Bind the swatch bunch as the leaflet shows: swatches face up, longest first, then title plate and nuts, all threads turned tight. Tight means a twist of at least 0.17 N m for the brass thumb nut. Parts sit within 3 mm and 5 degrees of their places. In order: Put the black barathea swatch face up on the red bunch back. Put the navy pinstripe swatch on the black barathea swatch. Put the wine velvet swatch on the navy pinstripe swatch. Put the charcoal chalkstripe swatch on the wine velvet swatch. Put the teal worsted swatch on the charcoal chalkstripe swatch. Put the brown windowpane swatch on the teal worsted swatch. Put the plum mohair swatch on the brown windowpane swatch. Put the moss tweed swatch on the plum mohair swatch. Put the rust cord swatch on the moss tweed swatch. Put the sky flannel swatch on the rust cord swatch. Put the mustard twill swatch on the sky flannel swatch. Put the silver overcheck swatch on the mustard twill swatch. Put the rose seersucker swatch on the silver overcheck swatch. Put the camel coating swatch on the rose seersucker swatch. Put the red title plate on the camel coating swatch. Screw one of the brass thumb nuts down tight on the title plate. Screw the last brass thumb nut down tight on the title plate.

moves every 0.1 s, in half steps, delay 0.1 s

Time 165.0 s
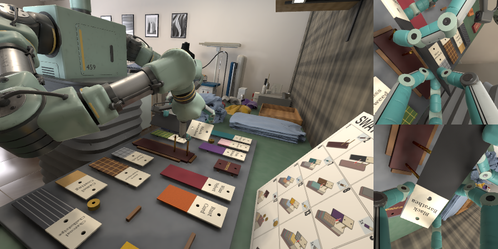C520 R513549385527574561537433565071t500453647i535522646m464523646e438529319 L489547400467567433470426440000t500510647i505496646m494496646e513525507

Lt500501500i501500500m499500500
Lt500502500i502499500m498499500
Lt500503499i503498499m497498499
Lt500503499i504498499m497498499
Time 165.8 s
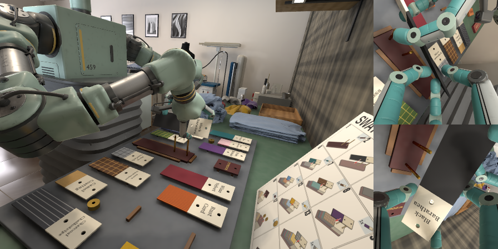C520 R513549385527574561537433565062t500459646i532519645m467520646e438529319 L489547400467567433470425440033t500527647i520487647m480488647e513525507

Rt500505500i496497500m503497500 Lt500524500i523487500m476487500
Rt500504500i497498500m503498500 Lt500515500
Rt500505500i496498500m504498500
Rt500505499
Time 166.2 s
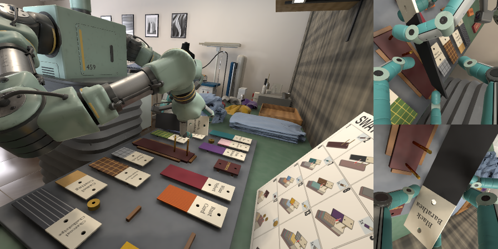C520 R513549385527574561538433565053t500464646i528516645m470517646e438529319 L489547400467567433470425440088t500553647i545474647m455474647e513525507

Rm503498500
Li501500500
Rt500499500i502501500m499500500 L498496502
Rt500496501i506503501m495503501
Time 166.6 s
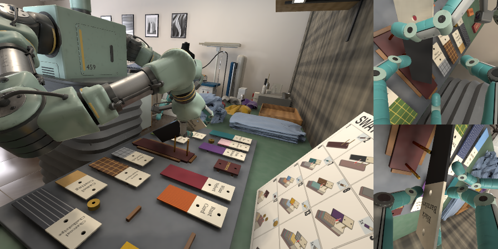C520 R513549385527574561538433565045t500468645i526515645m474515646e438529319 L489547400467567433470425440092t500554647i546473647m453473647e513525507

hold
Rm496502501
hold
hold
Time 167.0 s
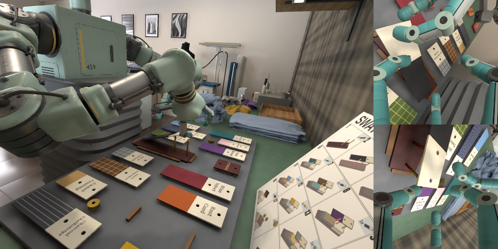C520 R513549385527574561538433565055t500464646i531518646m469518647e438529319 L490547400467567433470425440092t500554647i547473647m453473647e513524507

hold
hold
hold
R494486490t500503500i498499500m503498500 L498498506504500498500
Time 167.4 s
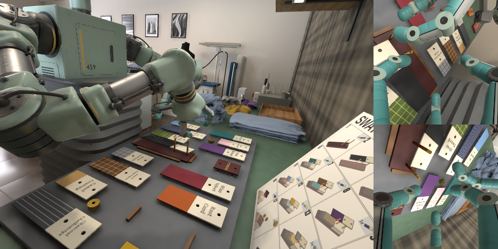C520 R513549385527574561538433565056t500464646i531518646m469518647e438529319 L490547400467567433470425440092t500554647i547473647m453473647e513524507

R486470478t500504500i496498500m504497500 L500496512510500494500
R470448460t500504500m504497500 L500496522518500490500
R451434451502500498500t500503500i496498500 L500496530526500488500
R425434451506500494500t500503499i496498499m505498498 L500496536530500486500
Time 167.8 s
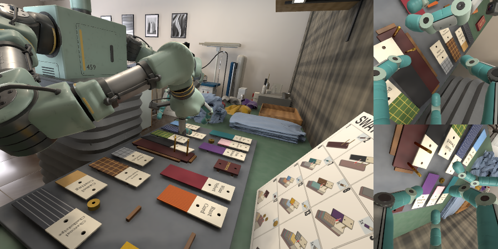C520 R510543380527574561538433565048t500468646i528516646m473515647e435525314 L490547403469573438468431435092t500554647i547473647m453473647e515520506

R402444463508498492500t500501500i499499500m501500500 L500496536532500484500
R386456473510498490500t500504499i495497499m506497498 L498504528534500482500
R384462479510498490500t500499501i501501501m499501501 L496510520538500482500
R392468481510498490500t500503499i496498499m504498499 L496516512540500480500
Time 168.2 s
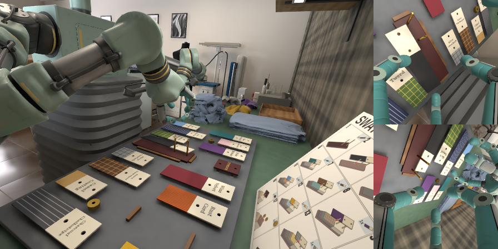C520 R493533373531570565533428561040t500471646i524514646m476514646e418526305 L491548409477586454462449423092t500554647i547473647m453473647e519511501

R406472483508498490500t500499501i502501501m497502501 L496518510540500480500
R430478489506500494500 L496520508540500480500
R452484495504500496500t500498501 L496520510540500480500
R476490498 L496520510540500480500
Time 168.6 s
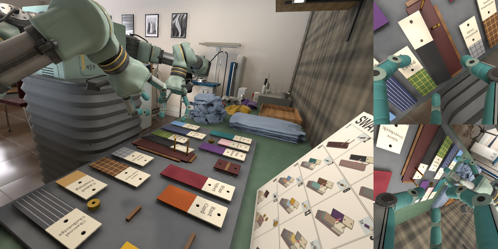C520 R477529370534565568529424558043t500470647i525515646m475515646e404526300 L490552411488597477457475413092t500554647i547473647m453473647e523503487

L496520510540500480500
L496520510540502480500
L496520510538500480500
R498498504 L496520510536500480500
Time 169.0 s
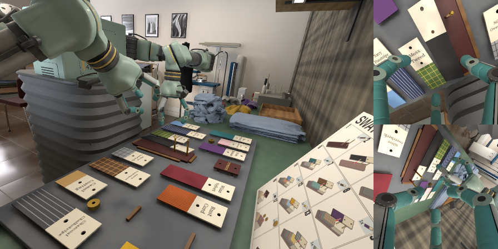C520 R475528370535564568529423558044t500470647i526515647m474515646e403526300 L490556414501600502455502411092t500554647i547473647m453473647e524496471

L496520508530500484500
L496532506522500488500
L498544506514500494500
L498550506
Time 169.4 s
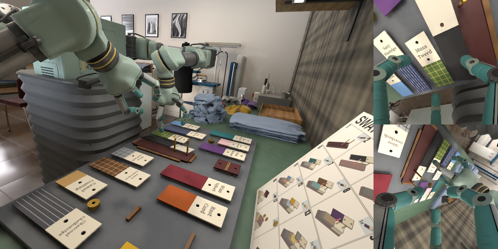C520 R475528370534564568529423558044t500470647i526515647m474515646e403526300 L490561415510597520457522413092t500554647i547473647m453473647e523495461

L498544504
L498534502
L498526502
L496514494
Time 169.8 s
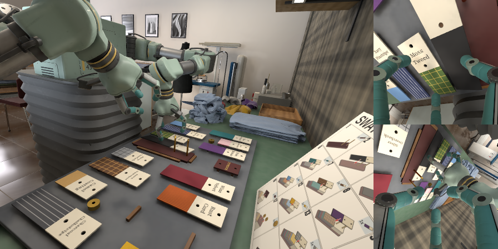C520 R475528370534564568529424558044t500470647i526515647m474515646e403526300 L490569416510597522457524413092t500554647i547473647m453473647e522499460

L492506488
L490502484
L488500482t500504500
L488500482t500505500
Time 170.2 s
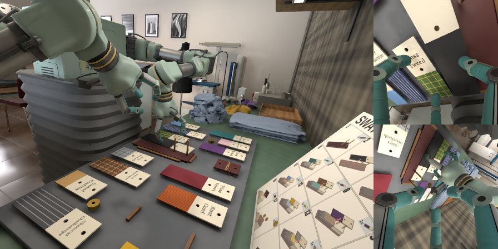C520 R475528370534564568529424558044t500470647i526515647m474515646e403526300 L489570413510597521457524413090t500550647i547473647m453473647e521500457

L488500484t500506500
L492500490t500506500
Lt500501500
Lt500499500
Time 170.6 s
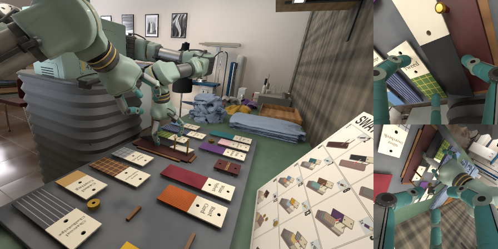C520 R475528370534564568529423557044t500470647i526515647m474515646e403526300 L487571410510597522457524413093t500556646i547473647m453473647e520501454

Lt500498500
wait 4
L500498504
R500498504
hold
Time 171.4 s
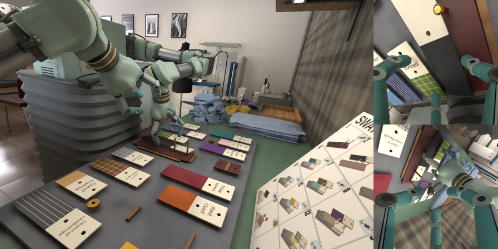C520 R475528370534564568529423558044t500470647i526515647m474515646e403526300 L487570410510597522457524413092t500555646i547473647m453473647e521501454

hold
hold
L498484502
L500474502
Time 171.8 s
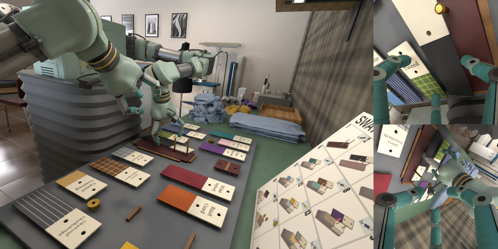C520 R475528370534564568529423558044t500470647i526515647m474515646e403526300 L487570411510597522457524413092t500555646i547473647m453473647e521500454

L504472498494500506500e506496520
L510480496490500512500
L518490494486498520500
L524496492484498524500
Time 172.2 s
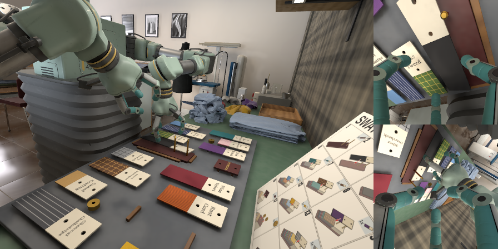C520 R475528370534564568529423558044t500470647i526515647m474515646e403526300 L489566409504598517455517412092t500554646i547473647m453473647e522500459

L526500490480498528500
L526502490480498528500
L524502490480498526500
L520504490482498524500
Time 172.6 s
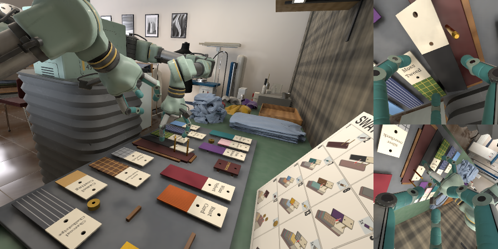C520 R476528370534564568529423558044t500470647i526515647m474515646e403526300 L493567407487599505455499411092t500554646i547473647m453473647e523505470

L514512492486498518500
L508522496492498512500
L504526500496500506500
L500524500
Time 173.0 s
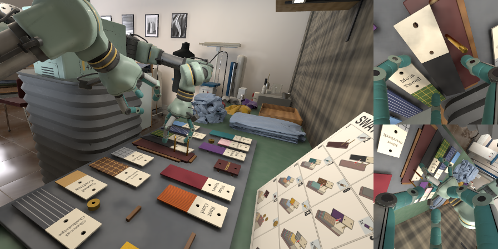C520 R475528370534564568529424558044t500470647i526515647m474515646e403526300 L495570405478597499457489411092t500554646i547473647m453473647e522510475

L498516500
L496508496
L498500494
L498498494
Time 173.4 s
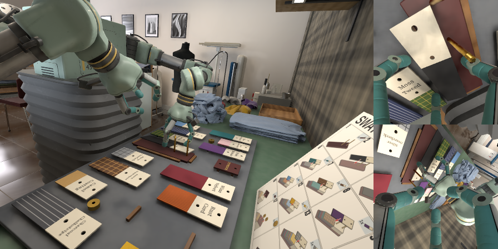C520 R475528370534564568529424558044t500470647i526515647m474515646e403526300 L495573404477597499457489411092t500554646i547473647m453473647e522512474

L498496494
L500496494
L500498494
L500498496
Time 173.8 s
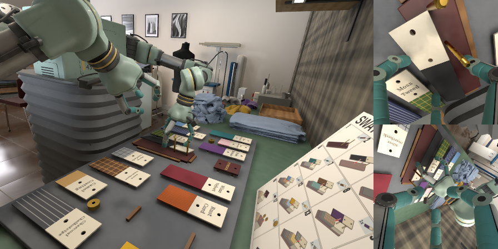C520 R475528370534564568529424558044t500470647i526515647m474515646e403526300 L495573403477597499456489411092t500554646i547473647m453473647e522512473

L500492502
L502486508
L500476510498500498500
L498474510498500494500
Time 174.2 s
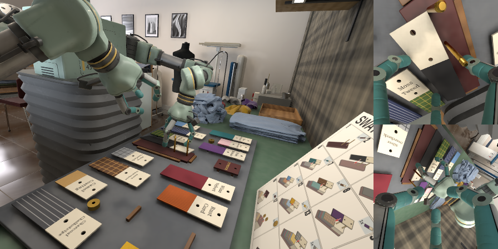C520 R475528370534564568529423558044t500470647i526515647m474515646e403526300 L495571403478597499456489411092t500554646i547473647m453473647e522510473

L494480508496500488500
L494492508496498482500
L494500508496498478500
L494502508496500478500
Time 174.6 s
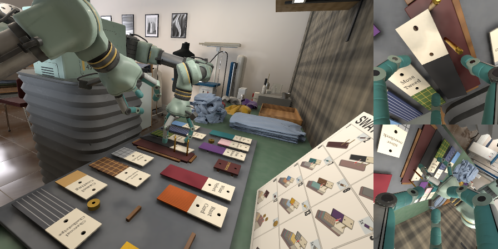C520 R475528370534564568529423558044t500470647i526515647m474515646e403526300 L495569404487599496456491411092t500554646i547473647m453473647e523508474

L494500506496500482500
L496500506496500488500
hold
L500498502498500496500
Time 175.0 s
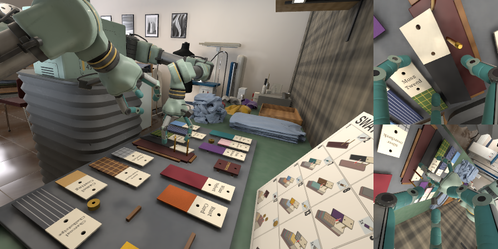C520 R475528370534564568529423558044t500470647i526515647m474515646e403526300 L495569405496600494456493411092t500554646i547473647m453473647e523508474

L498498502
hold
L498498502
L498498502500500502500
L492496504502500504500
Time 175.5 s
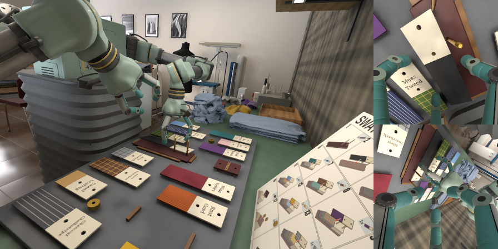C520 R475528370534564568529423558044t500470647i526515647m474515646e403526300 L495569405497600494455493411092t500554646i547473647m453473647e523508474

L484494508502500508500
L472490514504500514500
L464488518504500518500
L460488520506502522500
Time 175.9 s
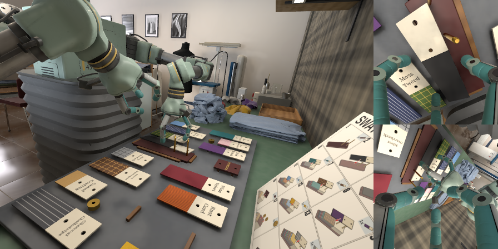C520 R475528370534564568529423558044t500470647i526515647m474515646e403526300 L491569406491599495456492411092t500554646i547473647m453473647e523508474

L460490520504502522500
L468494516504500518500e496520508
L476498512502500512500
L486508506502500506500
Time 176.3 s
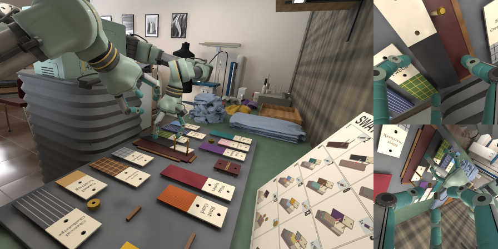C520 R475528370534564568529423558044t500470647i526515647m474515646e403526300 L485567409479598498456489411092t500554646i547473647m453473647e522511476

L494518504
L498522502
L498520502
L498512498
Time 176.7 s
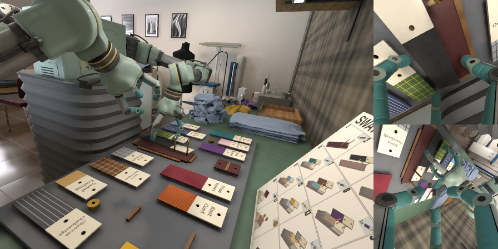C520 R475528370534564568529424558044t500470647i526515647m474515646e403526300 L483571410477597499457489411092t500554646i547473647m453473647e522514476

L496504496
L494500494
L494498492
L494498492
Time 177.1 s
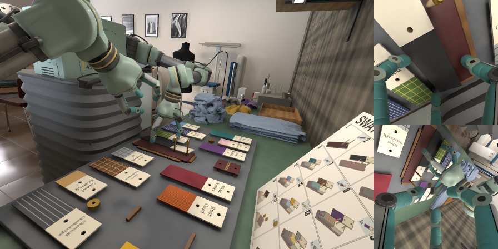C520 R475528370534564568529424558044t500470647i526515647m474515646e403526300 L483572409477597499457489411092t500554646i547473647m453473647e521514475

L494496492
L498492500
L502486506
L508478506500498498500
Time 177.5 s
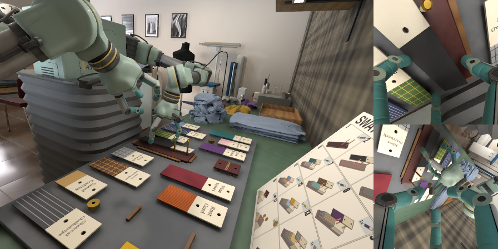C520 R475528370534564568529423558044t500470647i526515647m474515646e403526300 L482571408477597499457489411092t500554646i547473647m453473647e521514474

L510476502500496494500
L512482496502494490500
L516492492502492486500
L520500490504488482500
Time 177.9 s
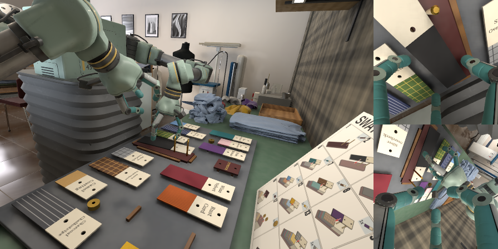C520 R475528370534564568529424558044t500470647i526515647m474515646e403526300 L485568407481598499458491409092t500554646i547473647m453473647e522511472

L522504490504486480500
L520504490502486480500
L520502490502488480500
L516502494500492484500
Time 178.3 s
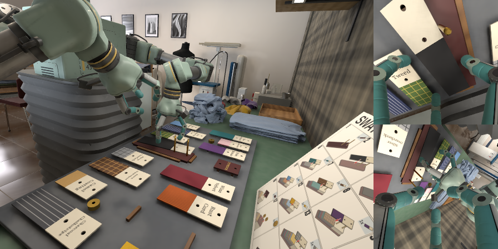C520 R475528370534564568529423558044t500470647i526515647m474515646e403526300 L489569405493600500466498406092t500554646i547473647m453473647e522508469

L510500496500494488500
L504498498
hold
L500498502
